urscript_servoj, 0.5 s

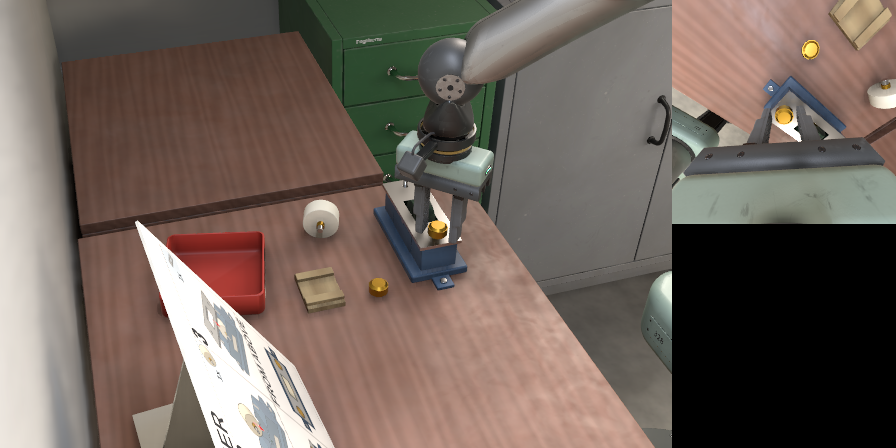R joints 4 11 -18 116 4 54 109, 430 -145 72, 0 0 -100, 72 -69 0, 35. Torso joints 362. Camera 807 679 774, -22 -76 -61, -96 28 0
servoj([0.0690, 0.1899, -0.3189, 2.0291, 0.0755, 0.9361, 1.9091])
rq_move(173)
set_torso([0.362])

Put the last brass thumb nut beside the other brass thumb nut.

servoj([0.0702, 0.1899, -0.3176, 2.0290, 0.0752, 0.9362, 1.9007])
rq_move(255)
